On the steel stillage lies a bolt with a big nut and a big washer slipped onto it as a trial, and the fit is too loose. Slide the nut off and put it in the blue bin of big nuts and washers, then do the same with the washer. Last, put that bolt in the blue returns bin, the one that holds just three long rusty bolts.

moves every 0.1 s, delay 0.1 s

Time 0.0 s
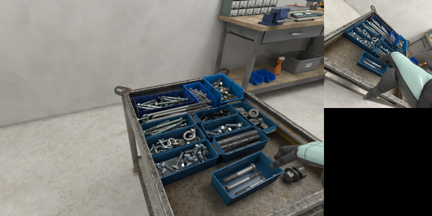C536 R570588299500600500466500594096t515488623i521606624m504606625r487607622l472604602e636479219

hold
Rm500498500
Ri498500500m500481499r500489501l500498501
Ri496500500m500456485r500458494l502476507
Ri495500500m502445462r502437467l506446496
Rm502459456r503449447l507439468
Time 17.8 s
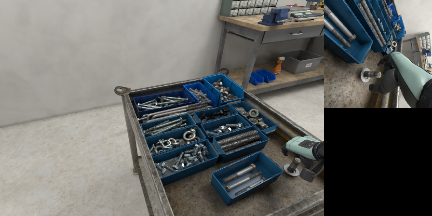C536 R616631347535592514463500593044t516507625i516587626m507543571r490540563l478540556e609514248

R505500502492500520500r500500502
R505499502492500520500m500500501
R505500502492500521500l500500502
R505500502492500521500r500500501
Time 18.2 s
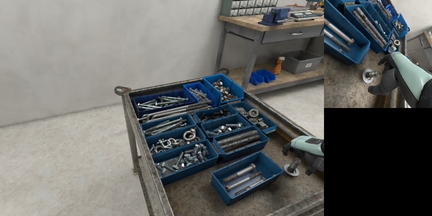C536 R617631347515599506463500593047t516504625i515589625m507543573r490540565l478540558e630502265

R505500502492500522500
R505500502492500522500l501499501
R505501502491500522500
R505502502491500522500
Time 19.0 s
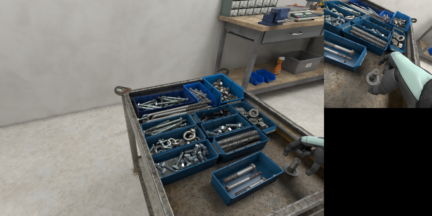C536 R618632348469594488463500593047t516504625i515589625m507543574r490540566l479539560e690508292

R501509500498500506500
hold
hold
hold
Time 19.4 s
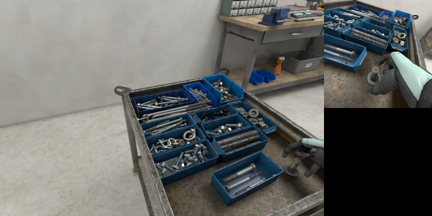C536 R618635348461591485463500593047t516504625i515589625m507543574r490540566l479539560e701516295

hold
R500508500t500504500i500495500
R501516499
R501521499t499504500i500495500
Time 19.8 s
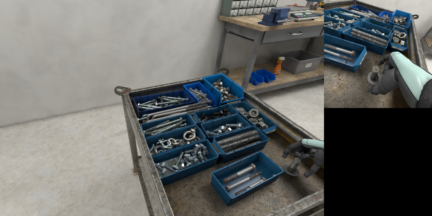C536 R618636348461591485463500593044t516505625i515587625m507543574r490540566l479539560e702517295

R501521499t499504500i500495500
R500514499i500495500
R500508499t500503500i500495500
Rt500503500i500495500
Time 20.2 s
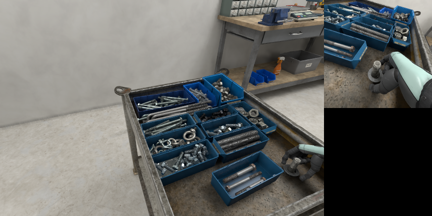C536 R618642347460591485463500593037t515510625i515580625m507543574r490540566l479539560e701522298

Rt500503500i500495500
R500500500t500504500i500495500
Rt501504500i500495500
Rt501504500i499500500
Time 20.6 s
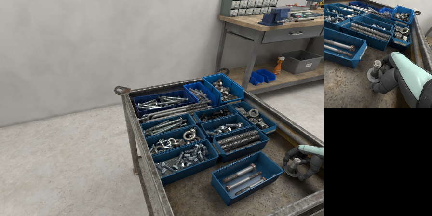C536 R618642347461591485463500593031t515513625i515575625m507543574r490540566l479539560e701522298

Rt500503500i500497500
Rt500506499i501493499m500500498r500500497l500500498
Rm500500497l501500497
Rt500507499i501492499m500500497r500500497
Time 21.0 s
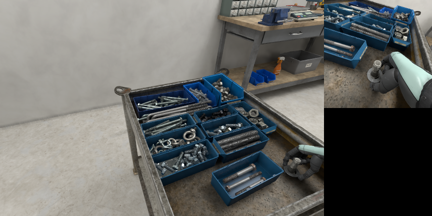C536 R618642347461591485463500593030t515514624i515575625m507543573r490540565l479539559e701522298

Rm500500497r500500497l501501497
Rm500500497r500500497
Rm500500497r500500497l500500498
Rm500500497r500501498l500500498
hold
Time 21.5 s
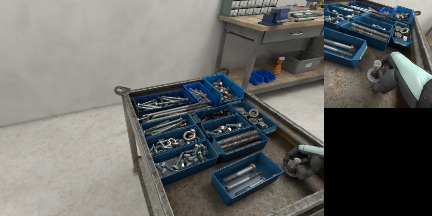C536 R618642347461591485463500593029t515514624i515574625m507543567r490540560l479540554e701522298

hold
R498493501m500501499r500501499l500501499
R496485502
R495473502
R496466501
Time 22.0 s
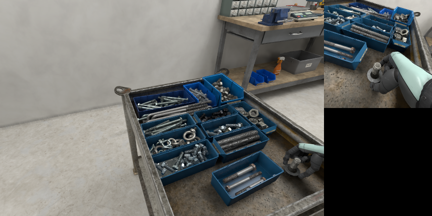C536 R618640348461591485463500593030t515514624i515574625m507544566r490541559l478541553e701521297

R498460500
R499459501
R499459505
R498462513501500499500
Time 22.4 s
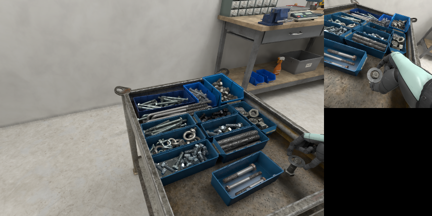C536 R617627348461591485463500593030t515514624i515574625m507544566r490541559l478541553e701512293

R495472528502499497500
R491483543503499496500
R489493555504498495500
R488498561505498495500
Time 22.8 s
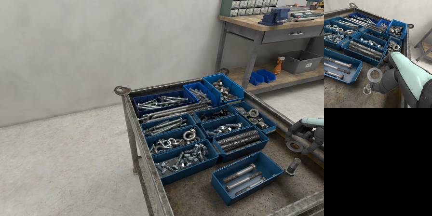C536 R615618358464592487463499593030t515514624i515574625m507544566r490541559l478541553e699508290

R488500564506498494500
R487501564506498494500e476534521
R487501564506498494500e474538521
R487501564506499494500e473543520
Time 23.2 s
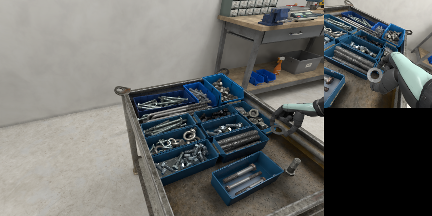C536 R611618379470595491460496591030t515514624i515574625m507544566r490541559l478541553e692517297

R487501564506499494500
R487502564506499494500
R488506559505498495500
R489512551505499496500
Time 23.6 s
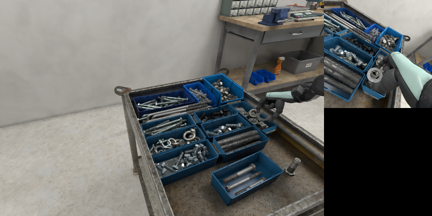C536 R607618401477597496458493590030t515514624i515574625m507544566r490541559l478541553e682532303

R493519535504499497500
R496524521
R499524509
R500521503
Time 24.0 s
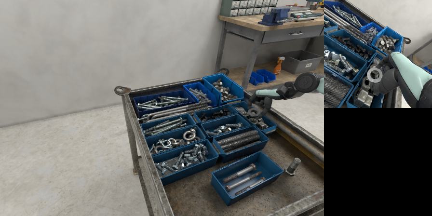C536 R605625412480598499456492589030t515514624i515574625m507544566r490541559l478541553e671551306

R500514501
hold
hold
hold
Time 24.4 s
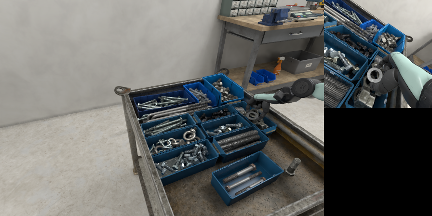C536 R605629413480598500456491589030t515514624i515574625m507544566r490541559l478541553e669556306

hold
R500500500t500504500i500496500
R500500500499500501500t499500500i500499500
Rt500498500i500502500
R500498500499500502500t500496500i500504500
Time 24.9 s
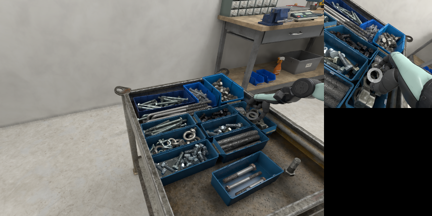C536 R605629413480598500456491590031t514513624i515575626m507544566r490541559l478541553e669557306

R500488500t500496500i500505500
R501478498t500499500i500506500m500500503r500500502l500500502
R503469487498498501500m500499505l500500503
R507470472496495503500i500502500m500500506
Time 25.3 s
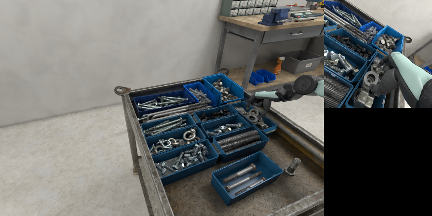C536 R605625413478598499456491590037t514510624i515581626m507544567r490541560l478541554e670555306

R511477456493492505500t501501500m500500505r500500502l500500503
R513487445492490507500
R514495439490489508500m500500502r500500502
R515498437490489509500r500500502l500500501e562483491
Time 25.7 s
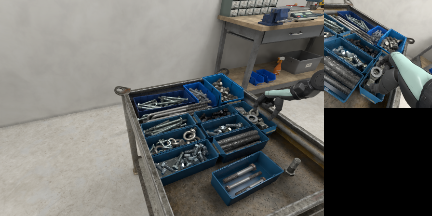C536 R608618398474596490449495586037t515511624i515582626m507544573r490541562l478541557e683539305

R515499436489489509500
R514499436489488510500r500500502
R514500436489488510500l501499501
R515502437490488510500
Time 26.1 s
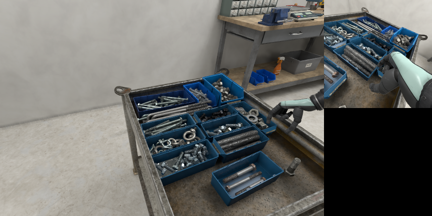C536 R613617376466591476439499579037t515511624i515582626m507544574r490541564l478541558e703534302

R517507442491490508500r500499501
R519514449493493507500l500499501
R519520462495496504500
R517521474
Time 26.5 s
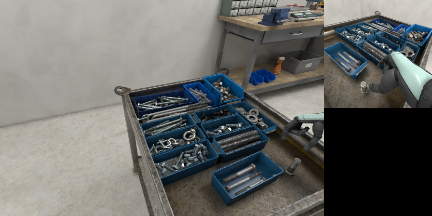C536 R618620357461585464431500573037t515511624i515582626m507544574r490540566l479539559e719536297

R510516486
hold
hold
R501500500500499500500
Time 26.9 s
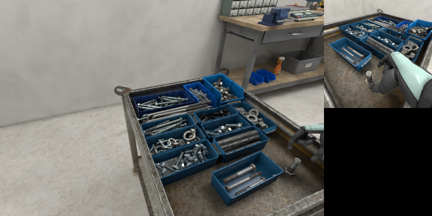C536 R622625352461584462431500572037t515511624i515582626m507544574r490540566l478539560e725539296

hold
hold
hold
R497508497t500505500i500496500
R493515494
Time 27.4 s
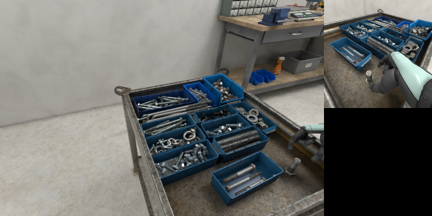C536 R622625352461584462430500572037t515511624i515582626m507544574r490540566l478539560e725540296

R490522491t500505500i500495500
R489523490t500504500i500495500
R490522490t500504500i500494500
R492518492i500494500
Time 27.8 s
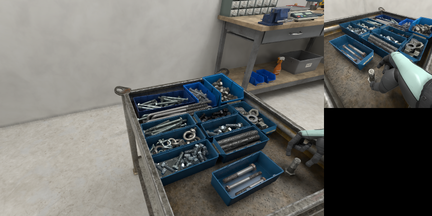C536 R619630350461584462430500572028t515517624i515576626m507544574r490540566l478539560e724543297

R495512495t500504500i500494500
Rt500504500i500493500
Rt500504500i500493500
Rt499504500i500493500
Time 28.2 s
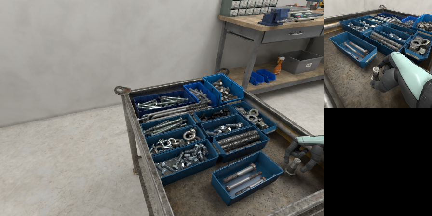C536 R617635348461584462430500572020t515521624i515569626m507544574r490540566l478539560e723545298

Rt499504500i500493500
Rt500504500i501493500
Rt500505500i500498499
Rt500505500i500500499
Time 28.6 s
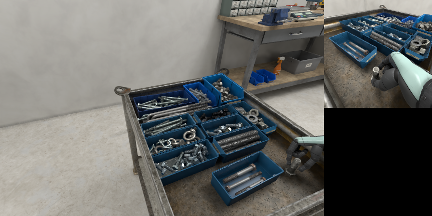C536 R617635348461584462430500572012t515526624i515561626m507544574r490540566l478539560e723545298

Rt500502500
Rt500506498i501491498l501500499
Rt501512496i503483495m500500497r500500497l501500497
Rt502518494i504479493
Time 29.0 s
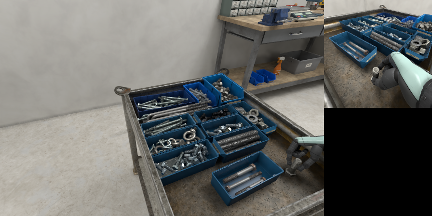C536 R617635348461584462430500572008t515529624i515561625m507544574r490540566l479539559e723545298

Rm500500497r500500497l501500497
Rt502519494m500500497r500500497l501500497
Rm500500497
Rm500500497r500500497l500500498
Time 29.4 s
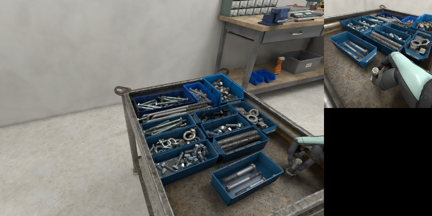C536 R617635348461584462430500572006t515529624i518558626m507544570r490540562l479539556e723545298

Rt503518495m500500497r500500497l500500498
hold
R500494500501500499500m500500497r499501498l500501498
R500483499503500497500
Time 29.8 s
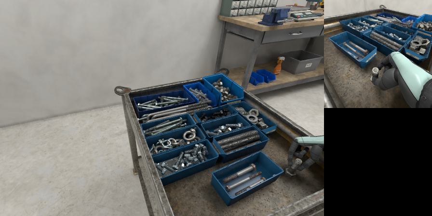C536 R617635348461584462430500572006t515530624i519558626m507544566r491540559l479539553e723545298

R499468499506500493500
R498455498509500490500t504518494m500501498r500501499l500501499
R493450498512500488500
R486454496514500486500
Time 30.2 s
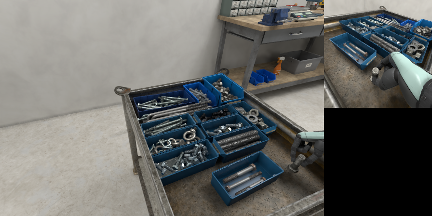C536 R617627347466588467430500572007t515529624i519558626m507544564r490541557l479540552e720533296

R476466493515500485500t504518494r500501499l500501499
R466480491515500484500
R460491490515500484500
R457497490516500484500e398454472
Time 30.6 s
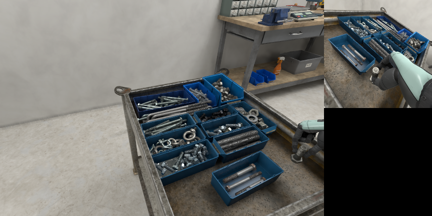C536 R611615346482597482430500572007t517530624i519558626m507545563r490542556l478541551e702509290

R457499490516500484500e395464465
R459500490515500485500
R460500490514500486500
R461500491514500486500e403493448
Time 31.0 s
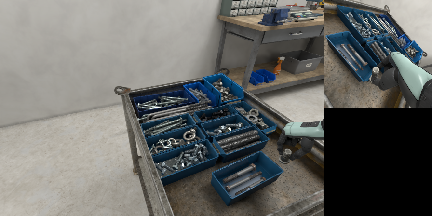C536 R598615343500600499430500572007t517530624i519558626m507545563r490542556l478542550e668495280

R460500491514500486500
R458501491515500485500
R456502490515500484500
R457508490515500484500
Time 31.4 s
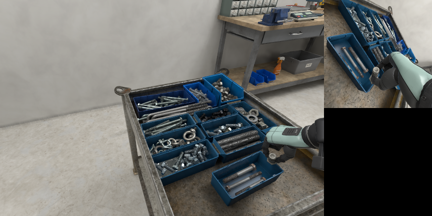C536 R585616341515598515430500572007t518530624i519558626m507545563r490542556l478542550e637495263

R460516491515500485500
R470528493512500488500
R481536495
R492538498
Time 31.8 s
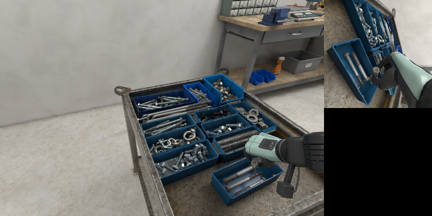C536 R572619338531590530430500572007t518530624i519558626m507545563r490542556l478542550e613506244

R498533499
R500526500
R500520500
R500517500
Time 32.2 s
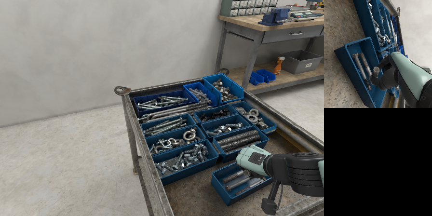C536 R570631338533589532430500572007t518530624i519558626m507545563r490542556l478542550e604517241

R501517500
R501513500
R500508500
Rt501517495i501480492r500501500
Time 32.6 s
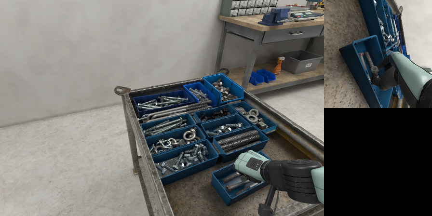C536 R570636338533588533430500572007t519530624i519558626m507545563r490542556l478542550e602522240

hold
hold
R501501500t500511497i500487495
Rt500503499i500497499
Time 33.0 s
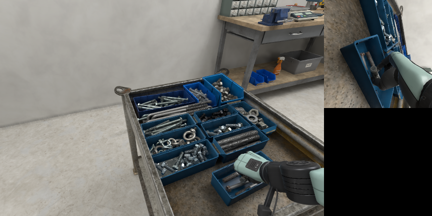C536 R570637338533588533430500572007t519529624i518558626m507545563r490543556l478542550e601523240

Rt500499500i501502500
Rt500497500i501504500
Rt499494500i500508500m500500501r500499501l500500501
Rt498495500i499509500m500499505r500498503l501497503
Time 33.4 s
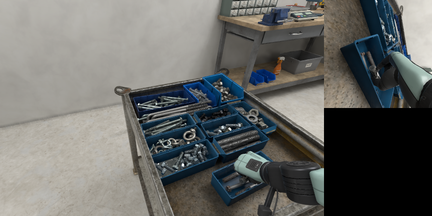C536 R571637338533588533430500572010t519527624i518560626m507545563r490543556l478542550e601523240

Rt497500500i498506500m500499506r500497504l500499504
Rt497501500m500500506r500499506l501498504
Rt497502500m500500506l500499505
Rt499501500i499500499m499500505r500499503
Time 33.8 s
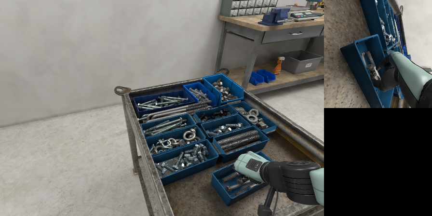C536 R571637338533588532430500572016t516525624i516568626m507544569r490540561l478540554e601523240

Rm499500502r500500502l500501503
Rm500500502r500500502l501500502
hold
Rr500500502
Rt500496500i499503500
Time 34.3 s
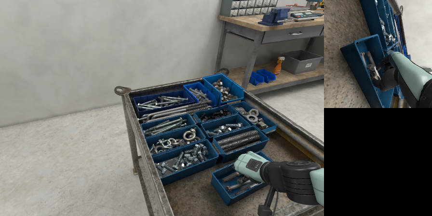C536 R571637338533588533430500572015t515526624i515568625m507544574r490540565l479539559e601523240

R499489501t500484500i500515500
R497473503t500479500i500520500e515476508
R497456503499500501500t500480500e527459514
R499445503497500503500t501486499i500509500
R503443500493500507500t500496500i499506500
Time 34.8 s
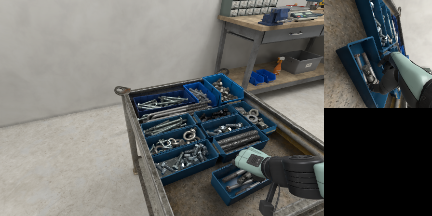C536 R570631338533589532430500572042t515507625i515585625m507544574r490540566l479539559e605517242

R508446497489500511500t500501500i500502500
R510452494487500513500
R511458493486500514500i500499500
R510465492488499513500
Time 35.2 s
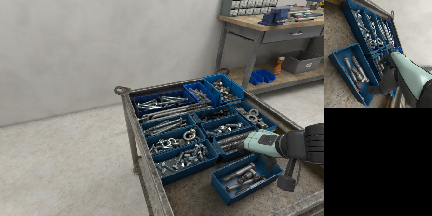C536 R571613337524594523430500572048t515504624i515590625m507544574r490540566l479539559e623499252

R509472494489500511500
R506481495493500507500
R503490498496500504500
hold
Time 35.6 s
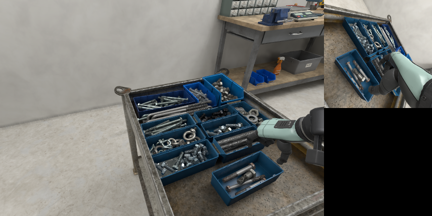C536 R574603335511599511430500572048t515504624i515589625m507544574r490540566l479539559e642490260

hold
hold
hold
hold
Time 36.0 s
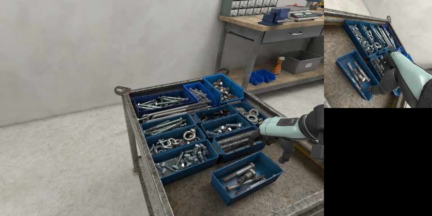C536 R574602334510599510430500571048t515504624i515589625m507544574r490540566l479539559e643489261

hold
hold
hold
hold
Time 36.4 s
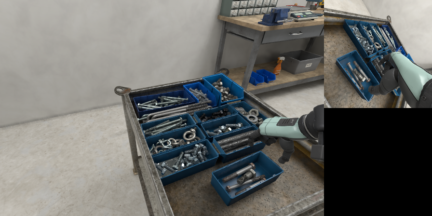C536 R574602334510599510430500571048t515504624i515589625m507544574r490540566l479539559e643489261

hold
hold
hold
hold
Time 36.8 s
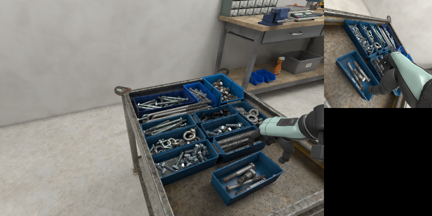C536 R574602334510599510430500571048t515504624i515589625m507544574r490540566l479539559e643489261

done
